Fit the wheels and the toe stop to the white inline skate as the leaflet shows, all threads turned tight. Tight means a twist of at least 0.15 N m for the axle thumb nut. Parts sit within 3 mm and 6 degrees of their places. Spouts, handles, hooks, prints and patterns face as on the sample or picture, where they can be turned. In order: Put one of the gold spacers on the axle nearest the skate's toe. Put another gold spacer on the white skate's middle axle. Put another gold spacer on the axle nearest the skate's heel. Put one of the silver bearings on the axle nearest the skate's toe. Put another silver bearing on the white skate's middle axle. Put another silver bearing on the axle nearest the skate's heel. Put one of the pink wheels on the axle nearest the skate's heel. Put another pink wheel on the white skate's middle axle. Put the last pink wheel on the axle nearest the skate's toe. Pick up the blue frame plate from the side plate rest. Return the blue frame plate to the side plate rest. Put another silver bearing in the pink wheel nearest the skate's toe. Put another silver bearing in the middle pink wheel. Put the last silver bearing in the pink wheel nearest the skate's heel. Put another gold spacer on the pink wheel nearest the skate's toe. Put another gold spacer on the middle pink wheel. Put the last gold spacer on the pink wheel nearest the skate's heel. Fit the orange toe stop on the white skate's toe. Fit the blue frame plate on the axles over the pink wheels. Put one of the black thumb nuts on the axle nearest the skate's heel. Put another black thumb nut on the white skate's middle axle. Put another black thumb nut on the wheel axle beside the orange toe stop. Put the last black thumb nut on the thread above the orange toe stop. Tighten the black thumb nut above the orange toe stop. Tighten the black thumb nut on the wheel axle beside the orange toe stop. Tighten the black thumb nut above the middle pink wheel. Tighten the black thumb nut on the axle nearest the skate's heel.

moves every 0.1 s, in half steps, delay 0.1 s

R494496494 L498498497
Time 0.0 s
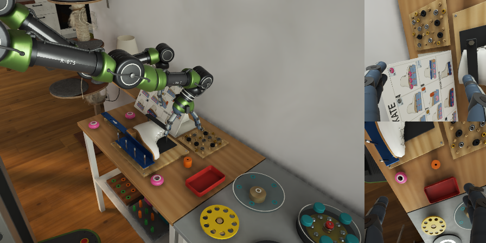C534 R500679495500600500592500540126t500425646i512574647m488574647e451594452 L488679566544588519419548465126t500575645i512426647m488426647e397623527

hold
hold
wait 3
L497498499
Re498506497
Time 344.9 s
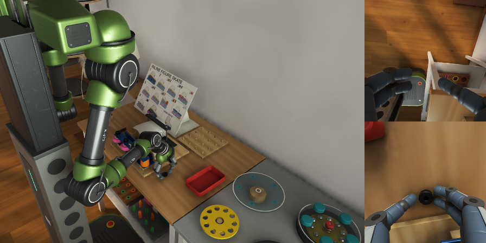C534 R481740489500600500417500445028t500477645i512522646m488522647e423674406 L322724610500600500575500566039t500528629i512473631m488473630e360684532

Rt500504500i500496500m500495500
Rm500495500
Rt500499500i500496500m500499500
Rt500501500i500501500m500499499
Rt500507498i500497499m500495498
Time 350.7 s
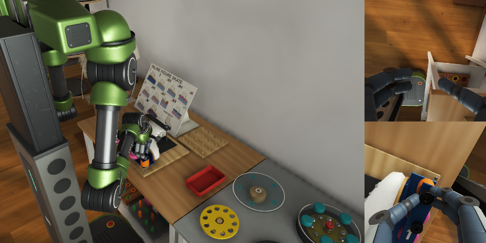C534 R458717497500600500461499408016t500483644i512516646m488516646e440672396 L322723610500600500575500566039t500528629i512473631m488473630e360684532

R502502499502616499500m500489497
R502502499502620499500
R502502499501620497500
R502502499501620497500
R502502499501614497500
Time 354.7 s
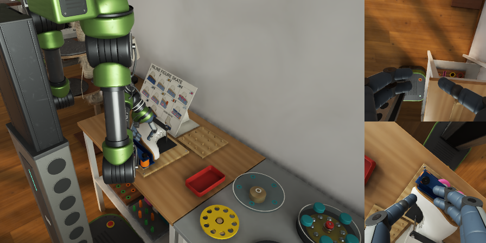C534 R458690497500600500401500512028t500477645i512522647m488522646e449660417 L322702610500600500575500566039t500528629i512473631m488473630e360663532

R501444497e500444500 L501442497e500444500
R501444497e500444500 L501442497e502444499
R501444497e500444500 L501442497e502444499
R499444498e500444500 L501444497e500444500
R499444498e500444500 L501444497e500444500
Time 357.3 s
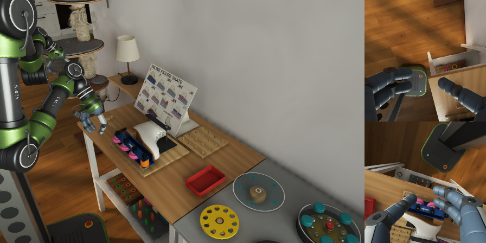C534 R411670476500600500411500546028t500477645i512522647m488522646e374639404 L323682630500600500594500535039t500528629i512473631m488473630e332642543

B469528459
B477521470
B486513481
B494505492
hold
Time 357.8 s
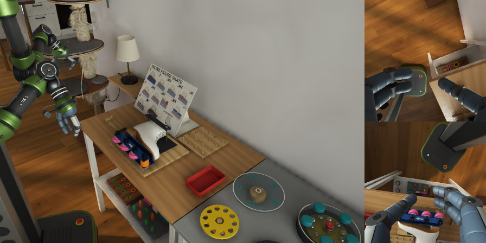C534 R391670473501600500418500558028t500477645i512522647m488522646e345639406 L325682638501600500598500522039t500528629i512473631m488473630e322642550

hold
hold
hold
hold
R513508506
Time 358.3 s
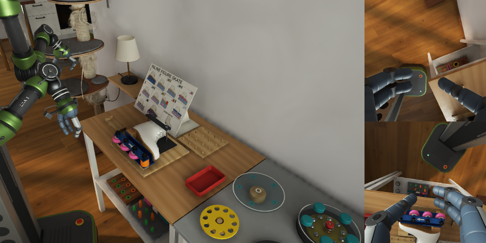C534 R392670472500600500418500558028t500477645i512522647m488522646e345639406 L327681637500600500598500522039t500528629i512473631m488473630e322642550

R536520513
R570538522501500502500
R596552532 L502498496
R616562538
R626566543501500502500
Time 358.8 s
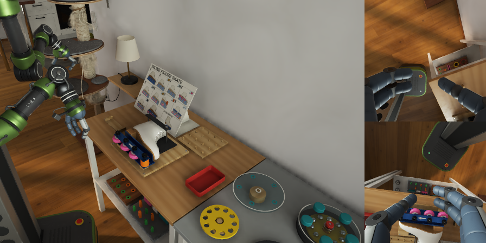C534 R400675476499600500418499558028t500477645i512522647m488522646e345641413 L326681638500600500598500522039t500528629i512473631m488473630e322642550

R630568546503500501500
R630570546503500501500
R630570546503500501500
R630570546503500501500
R631572543503500501500
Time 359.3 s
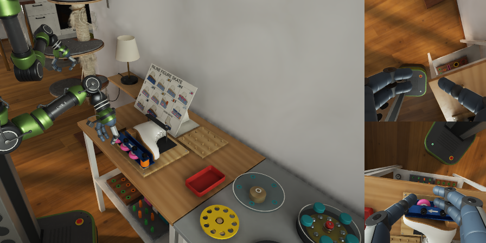C534 R428690486497600501418497558028t500477645i512522647m488522646e358643435 L327682638500600500598500522039t500528629i512473631m488473630e322642550

R628574542503500501500
R620578541
R606578537
R579572528502500499500
R551560518
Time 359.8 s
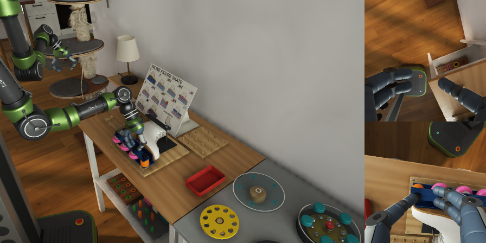C534 R450704494496600502419495558028t500477645i512522647m488522646e373640447 L327682638500600500598500522039t500528629i512473631m488473630e322642550

R524538508
hold
hold
hold
hold
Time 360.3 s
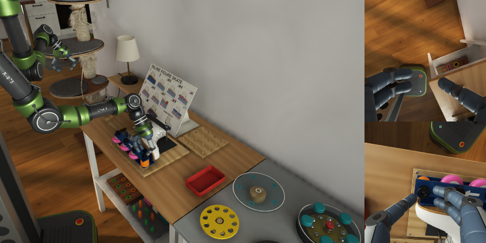C534 R457712497496600503419495558028t500477645i512522647m488522646e379638451 L327682638500600500598500522039t500528629i512473631m488473630e322642550

R499500498
R501506497
R503516493501500502500
R505524492
R503526493
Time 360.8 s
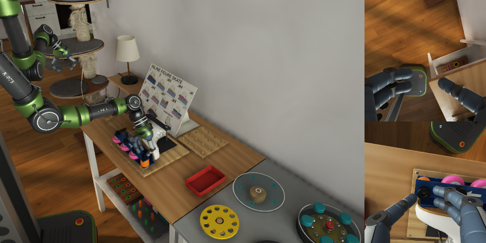C534 R457714496496600503419495558028t500477645i512522647m488522646e380638452 L327682638500600500598500522039t500528629i512473631m488473630e322642550

R501520494
hold
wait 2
R499500498
hold
hold
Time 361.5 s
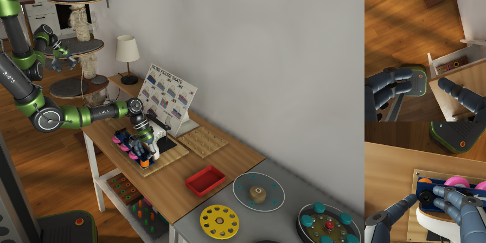C534 R458717496495600503419494558028t500477645i512522647m488522646e381637452 L327682638500600500598500522039t500528629i512473631m488473630e322642550

Rt500504500i500495500m500496500
Rt500505500
Rt500505500i500494500m500496500
Rt500505500i500494500m500495500
Rt500499500i500499499
Rt500502499i500497499m500499500
Rt500506498i500494498m500497499
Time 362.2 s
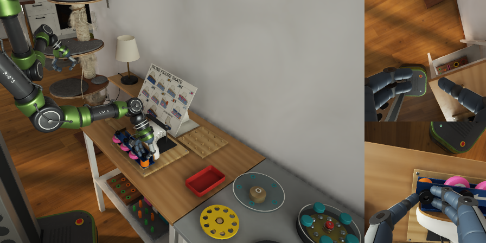C534 R458717496495600503419494558020t500480646i512518647m488517647e381637452 L327682638500600500598500522039t500528629i512473631m488473630e322642550

Rt500511496i500492497m500495497
R498498497500504500500t500509497i500493498m500495498
R498498497500526500500i500493498
R498498497500554500500
R498498497500590500500m500494498
R498498497500616500500
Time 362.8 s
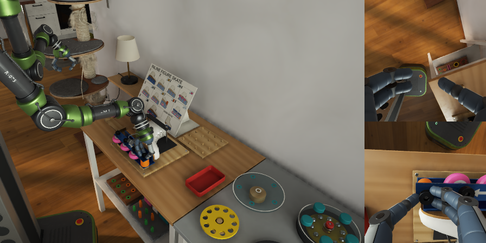C534 R458717496496600504429494571017t500482645i512517647m488517646e382637453 L327682638500600500598500522039t500528629i512473631m488473630e322642550

R496498498500632500500i500492497
R496498498500638500500t500509497m500494498
R496498498498642501500t500510496i500491497m500493498
R496498498498642501500t500511496
R497498499498642501500
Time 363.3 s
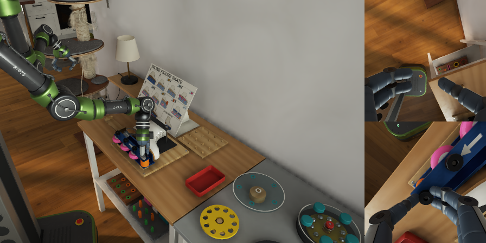C534 R457717496501600506512494599017t500482645i512516647m488516646e393631461 L327682638500600500598500522039t500528629i512473631m488473630e322642550

R497498499498642501500
R497498499501644502500
R497498499501644502500
R497498499501644502500
R498498501501644502500
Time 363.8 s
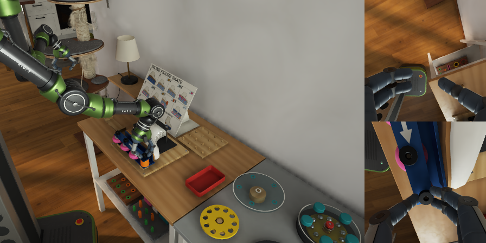C534 R457717496506600502589494545017t500482645i512516647m488516646e402625461 L327682638500600500598500522039t500528629i512473631m488473630e322642550

R500498500503644501500
R500498500503644501500
R500498500503644501500
R500498500503644501500
R500498500502644499500
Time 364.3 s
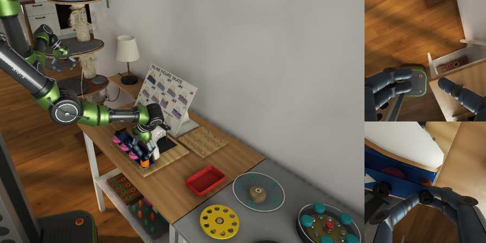C534 R457717497505600496587494451017t500482645i512516647m488516646e398630454 L327682638500600500598500522039t500528629i512473631m488473630e322642550

R502498499502644499500
R502498499502644499500
R502498499503644498500
R501498497502644496500
R501498497502638496500
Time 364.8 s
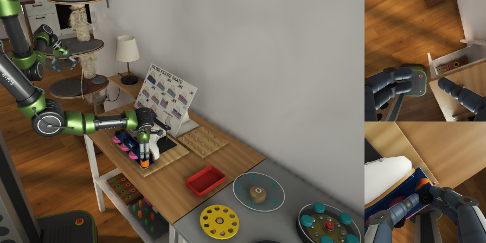C534 R457717497499600493507493400017t500482645i512516647m488516646e386637447 L327682638500600500598500522039t500528629i512473631m488473630e322642550

R501498497502600496500
R502498499502558496500
R501498497502524496500
hold
R499498498
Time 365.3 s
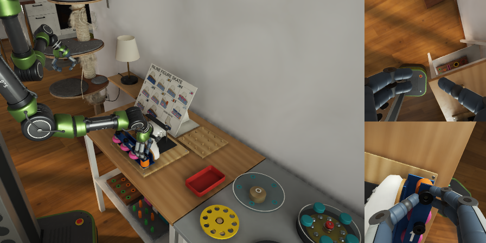C534 R458717497497600495455494411017t500482645i512516647m488516646e378640444 L327682638500600500598500522039t500528629i512473631m488473630e322642550

hold
hold
R499498498500496500500t500505499i500496499m500496499
R499498498500484500500t500499500i500499500m500499500
R499498498500446500500t500498500i500501500m500501500
R497498499500404500500t500497500i500502500m500503500
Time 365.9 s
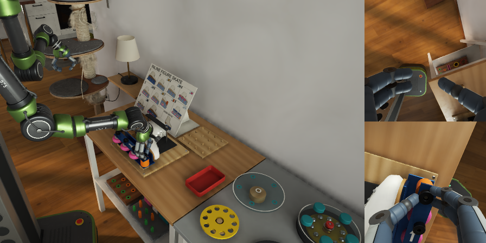C534 R458717497497600495456494410018t500481645i512517647m488516647e378640444 L327682638500600500598500522039t500528629i512473631m488473630e322642550

R497498499500372500500t500497500i500504500m500504500
R496498500503358501500
R497496499503352501500i500504500m500503500
R496496498503352501500
R496496498501352502500
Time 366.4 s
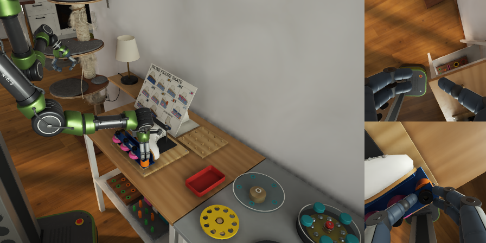C534 R457717497503600494543493410027t500477646i512521647m488521647e390635449 L327682638500600500598500522039t500528629i512473631m488473630e322642550

R496498498501352502500
R495496496499350503500
R497496495499350503500
R497496495499350503500
R497498495499352503500
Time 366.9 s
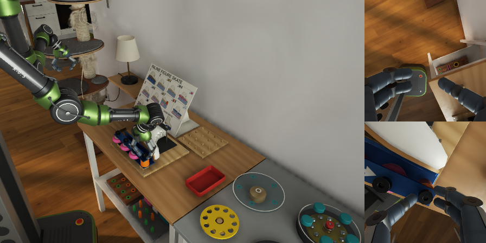C534 R457717496507600499599493491028t500477646i512522647m488522647e401628457 L327682638500600500598500522039t500528629i512473631m488473630e322642550

R497498495499352503500
R497498495499352503500
R500498496498350501500
R500498496498350501500
R501498497497350499500
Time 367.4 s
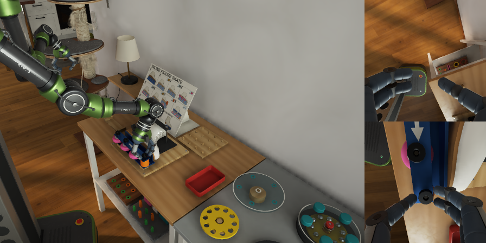C534 R457717496504600505567494574028t500477646i512522647m488522647e401626462 L327682638500600500598500522039t500528629i512473631m488473630e322642550

R500498496497350499500
R502498496499350498500
R501498494500352500500
R501498497499352498500
R499498498499358498500
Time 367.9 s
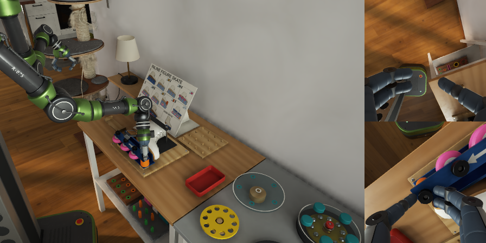C534 R458717496498600506471493596028t500477646i512522647m488522647e389633459 L327682638500600500598500522039t500528629i512473631m488473630e322642550

R499498498498396497500
R498498497499440498500
R498498497499476498500
hold
hold
